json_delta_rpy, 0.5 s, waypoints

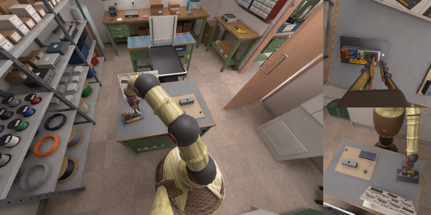R 629 298 114, 0 -1 -100, 29 -96 1, 15. Base. Camera 48 183 1027, 52 -12 -85, -22 -98 1

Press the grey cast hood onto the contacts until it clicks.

{"arm": {"position": {"x": 13.1, "y": -125.8, "z": 0.0}, "rotation": {"roll": 0.2, "pitch": 0.3, "yaw": 17.5}, "grip": 0.42}, "base": {"forward": 0.2, "left": 0.0, "turn_left": 0.0}}
